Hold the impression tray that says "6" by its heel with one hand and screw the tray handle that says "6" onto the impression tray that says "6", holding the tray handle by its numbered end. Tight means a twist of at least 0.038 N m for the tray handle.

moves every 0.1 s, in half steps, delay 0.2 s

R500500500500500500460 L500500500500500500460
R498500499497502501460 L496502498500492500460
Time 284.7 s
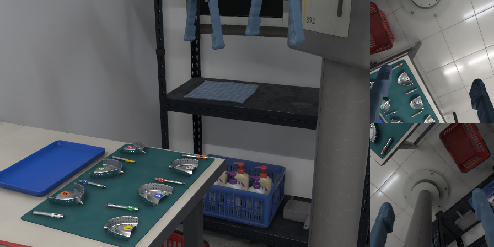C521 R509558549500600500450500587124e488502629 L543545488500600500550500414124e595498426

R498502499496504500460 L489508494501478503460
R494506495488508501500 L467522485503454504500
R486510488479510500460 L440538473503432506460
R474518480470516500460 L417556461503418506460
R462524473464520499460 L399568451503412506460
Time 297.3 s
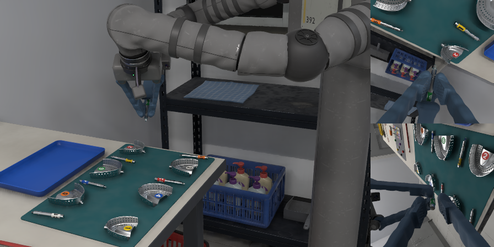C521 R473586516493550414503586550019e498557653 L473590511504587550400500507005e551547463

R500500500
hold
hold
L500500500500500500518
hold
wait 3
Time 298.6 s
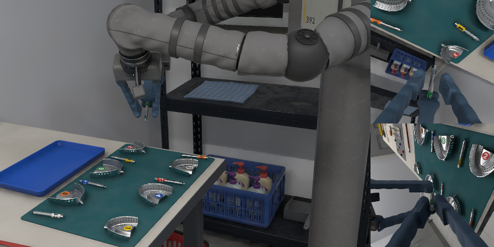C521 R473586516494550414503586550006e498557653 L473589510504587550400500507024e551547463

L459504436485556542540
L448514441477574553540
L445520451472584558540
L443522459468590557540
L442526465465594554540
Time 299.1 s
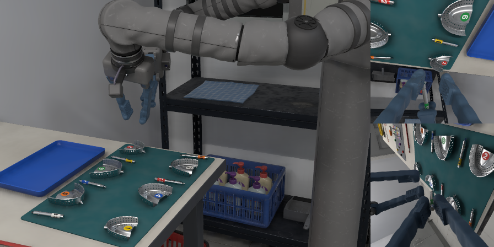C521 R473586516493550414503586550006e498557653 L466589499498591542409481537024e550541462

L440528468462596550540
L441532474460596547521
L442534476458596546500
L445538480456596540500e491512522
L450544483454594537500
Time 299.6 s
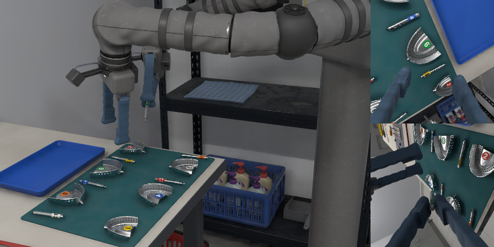C521 R473586516493550414503586550006e498557653 L456594493488596526454471584067e547537467

L459548488457582530500
L471544491466562521500
L482534495479540514500
L492522498
hold
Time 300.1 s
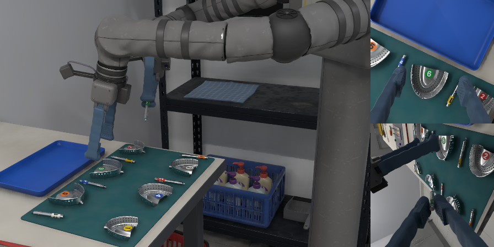C521 R473586516494550414503586550006e498557653 L446603490475596509520496598083e545540471

hold
hold
L500514500498500499500
L502530501
L504550502
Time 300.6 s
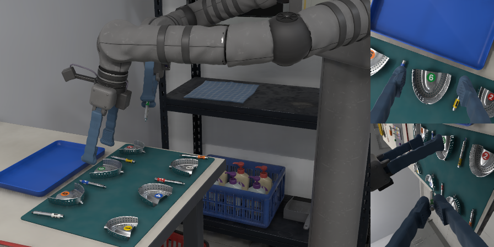C521 R473586516494550414503586550006e498557653 L445605490473596507525500597083e545541471

L504558502
L502550501
L500534500500500500460
L500518500500500500460
L500508500500500500460
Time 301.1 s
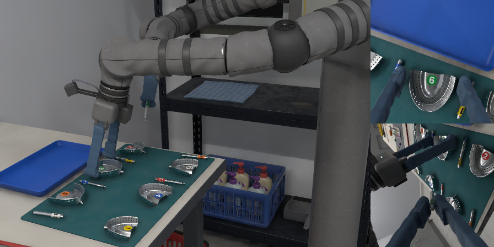C521 R473586516493550414503586550006e498557653 L446613490474596507526500597083e545545473

hold
hold
L500500500500500500460
L500500500500500500490
L500500500500500500490
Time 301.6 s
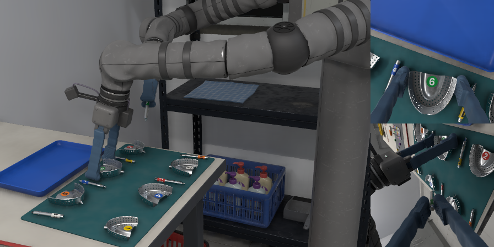C521 R473586516494550414503586550006e498557653 L446616490474596507526500597073e545546474

L500500500500500500490
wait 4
L502478501500498500500
L505456498503492499500
L518442496511466492500
L533444493523434483500
L548454491531406476500
L556464489534392470500
L562476490533388468500
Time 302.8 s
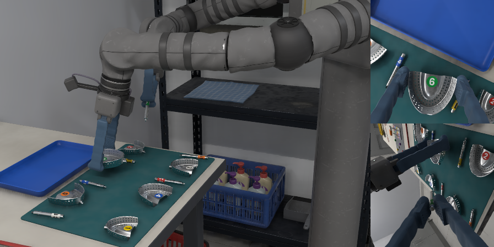C521 R473586516494550414503586550006e498557653 L448609489476597508511495599073e546543470

L564482491530386464500e517508473
L565486493527384462500
L563486497523384460500
L561486500520384458500
L557484507517390459500
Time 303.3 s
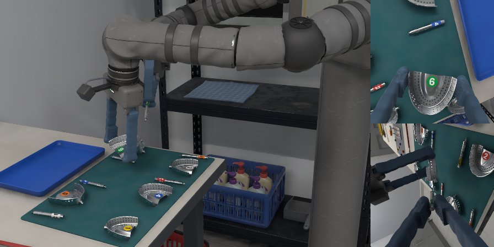C521 R473586516494550414503586550006e498557653 L458603487487598514444480581073e550543463

L546486515512410464500
L533486519508434472500
L518490516504462484500
L509494509502482492500
hold
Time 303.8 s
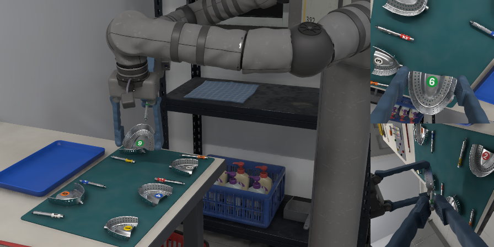C521 R473586516494550414503586550006e498557653 L470600489500598522401497515073e552544460

hold
hold
hold
R500502496
R499506493
R500506491
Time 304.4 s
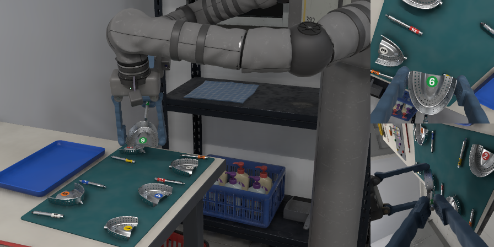C521 R473586516494550414503586550006e498557653 L471599490502597523400500507073e552544460

R499506493
R499504493
R499504493
hold
R501504494
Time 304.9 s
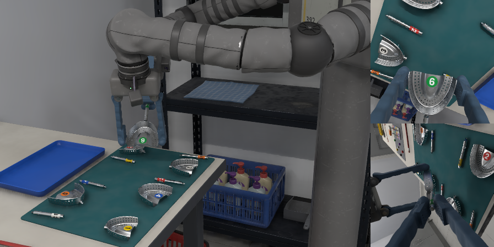C521 R473587514494550414503586550006e498558652 L471599490502597523400500507073e552544460

R499504493
R500500500 L500500500
hold
hold
hold
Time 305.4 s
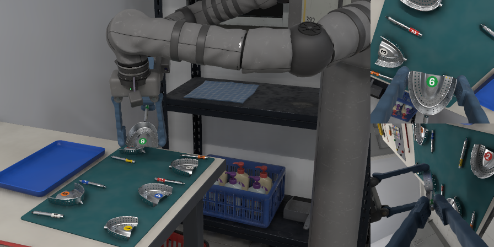C521 R473587514494550414503586550006e498558651 L471600489502597523400500507073e552544460

hold
hold
hold
R501500498
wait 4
R501502498497524458500
R501502498494548418500
R498502499491568384500
R498500499491576371500
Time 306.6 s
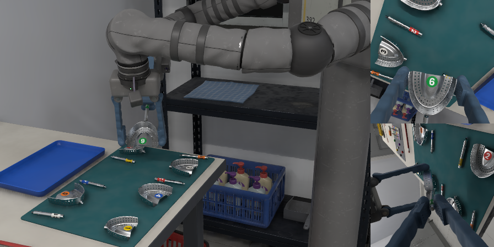C521 R473587514493550414508586550006e498558651 L471600490502597523400500507073e552544460

R498500499490578368500
R501500498489578366500
R500502500489578366500
R500500500489578366500
R500500500489578366500
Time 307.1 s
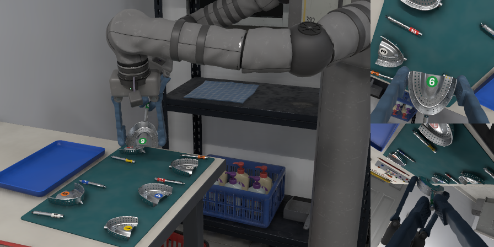C521 R473587514494551414587545520006e501566649 L471600490502597523400500507073e552544460

R501500498491580367500
R501500498491580367500
R499500497491580367500
R500500500489578366500
R500502500489578366500
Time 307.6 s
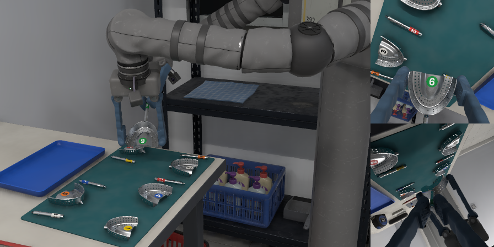C521 R473587514494550414590465473006e505576646 L471600490502597523400500507073e552544460

R500502500489578366500
R501502498491578367500
R501500498491578367500
R501500498491578367500
R501500498490578364500
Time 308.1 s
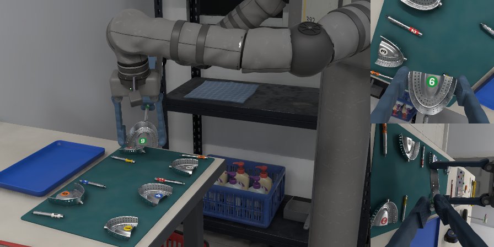C521 R473587514494550414494414450006e511586640 L471600490502597523400500507073e552544460

R501500498489580366500e542550441
R500500500489580366500e544548437
R500500500491578367500e544546433
R500500500489578366500e543540432
R499500497489578366500e542536429
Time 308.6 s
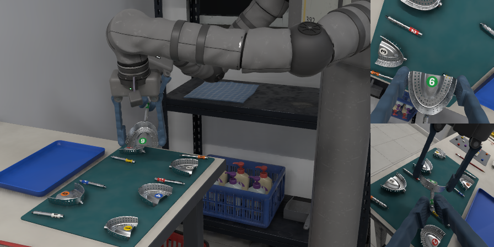C521 R473587514493550414410460484006e519596630 L471600490502597523400500507073e552544460

R499500497489578366500e543532428
R500500500491574371500e540526428
R501500503495554407500
R500498504497530446500
hold
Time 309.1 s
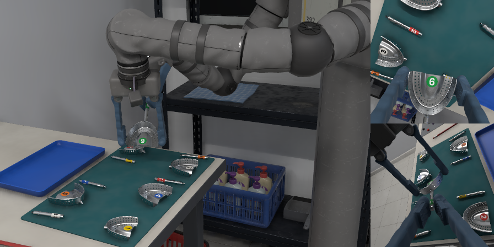C521 R473587514493550414419548534006e528603616 L471600490502597523400500507073e552544460

R501498503499504493500
hold
hold
hold
R500500500499500502510
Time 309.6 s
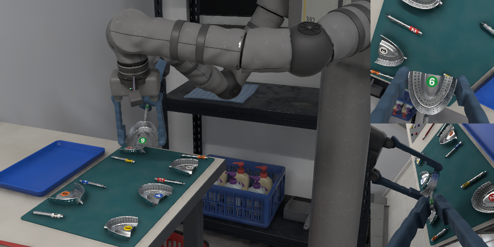C521 R473587514494550414439566543006e530604612 L471599490502597523400500507073e552544460

R500500500500496509500
R498500499504474545500
R500500500507450585500
R500500500508432617500
R500500500510422632500
R500500500510420636500
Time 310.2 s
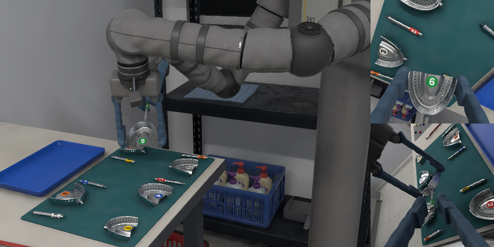C521 R473587514493550414423552537016e528603615 L471600490502597523400500507073e552544460

R500500500511418639500
R502500501511418639500
R500500500511418639500
R499500502509418638500
R499500502509418638500
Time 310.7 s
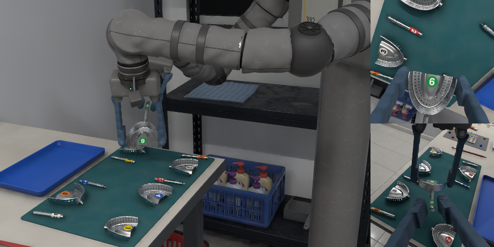C521 R473587514493551414408464486016e519595629 L471600490502597523400500507073e552544460

R499500502509418638500
R502500501511418639500
R500500500511418639500e470452536
R500500500511418639500
R500500500509418638500
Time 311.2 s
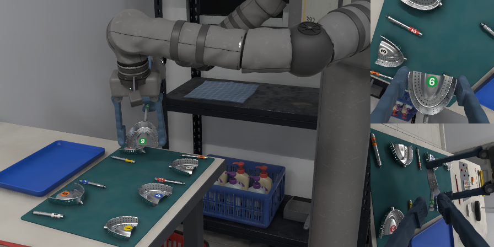C521 R473587514493551414493414450016e511585640 L471600490502597523400500507073e552544460

R500500500509418638500
R499500502508418640500
R499500502510418641500
R501500503511418639500
R502500501511418639500
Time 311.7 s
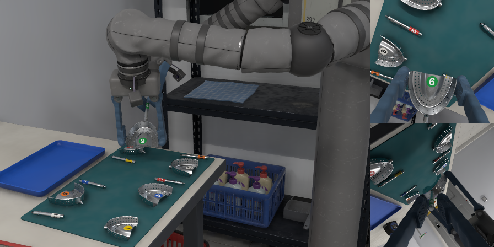C521 R473587514493550414586459469016e505575646 L471600490502597523400500507073e552544460

R500500500511418639500
R500500500511418639500
R499500502511418639500
R500500500511418639500
R499500502511418639500
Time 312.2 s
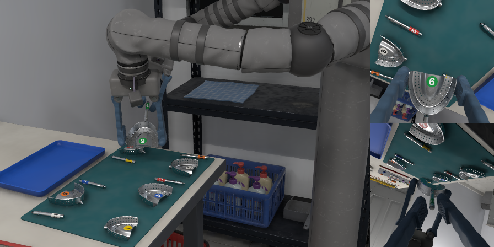C521 R473587514493550414583551523016e500565650 L471600490502597523400500507073e552544460

R500500500510422632484
R500500500508442597500
hold
R500500500501486523500
hold
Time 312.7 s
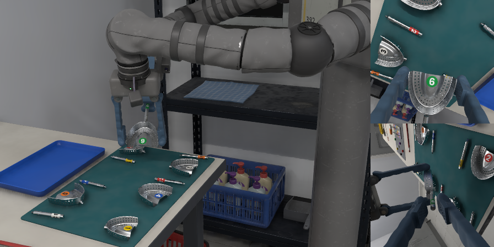C521 R473587514493550414493586551016e497557651 L471600490502597523400500507073e552544460

hold
R500500500499504493500
R500500500496526455500
R500500500493550415500
R500500500492568383500
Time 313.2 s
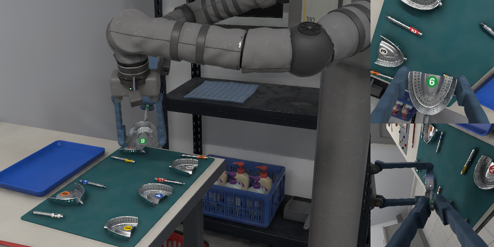C521 R473587514493550414482584551006e497556651 L471600490502597523400500507073e552544460

R500500500490578368500
R500500500489580363500
R500500500489582361500
R500500500489582361500
R500500500490582359500
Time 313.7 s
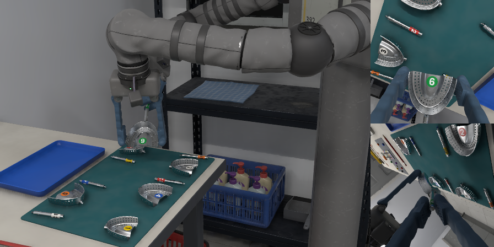C521 R473587514494551414552575540006e499563650 L471600490502597523400500507073e552544460

R500500500490582359500
R500500500490582359500
R500500500489582361500
R500500500489584361500
R500500500489584361500
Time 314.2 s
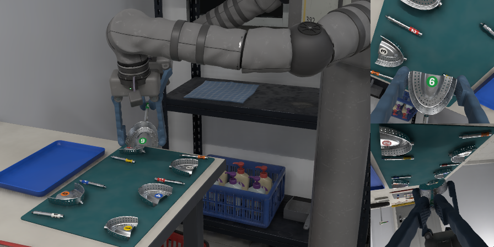C521 R473587514494551414598485484006e504572647 L471600490502597523400500507073e552544460

R500500500490582359500
R500500500490582359500
R500500500490582359500
R500500500489582361500
R500500500489582361500
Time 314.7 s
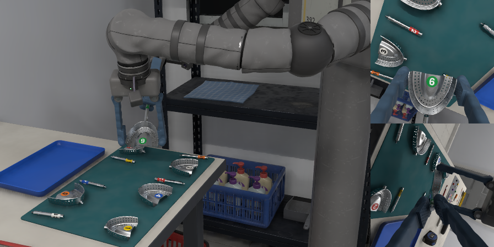C521 R473587514494551414524417450006e509583642 L471600490502597523400500507073e552544460

R500500500489582361500
R500500500490582359500e544554442
R500500500490582359500
R500500500490582359500
R500500500490582359500
